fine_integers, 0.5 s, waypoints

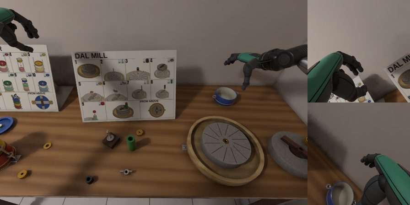R 626 -341 179, 25 3 -97, 94 24 25, 96, tips 15 -23 117, 21 114 120, 4 115 120, -12 115 117, -28 112 97. L 556 376 351, 52 -1 -85, -85 0 -52, 32, tips 15 -23 124, 24 -70 125, 6 -70 125, -10 -40 66, -21 -39 60. Base. Head 0 42. Camera 112 0 542, 70 0 -72, 0 -100 0
62581,-34059,17866,18128,23275,2691,9600,1474,-2269,11685,2058,11421,11968,408,11456,12049,-1235,11476,11692,-2836,11194,9689,55589,37566,35124,-19098,19171,-5419,3193,1480,-2341,12437,2402,-7019,12508,610,-7050,12514,-974,-4029,6608,-2091,-3888,5996,0,0,0,-5,7342

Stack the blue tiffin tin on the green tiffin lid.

65204,-37014,9284,19012,22938,1361,9600,1469,-2028,11803,2156,11337,11885,408,11441,12149,-1245,11525,11654,-2835,11208,9714,55597,37563,35116,-19085,19206,-5427,3209,1492,-2279,12433,2400,-7024,12506,613,-7079,12519,-983,-4005,6553,-2100,-3928,5959,4,-29,-4,-2,7340
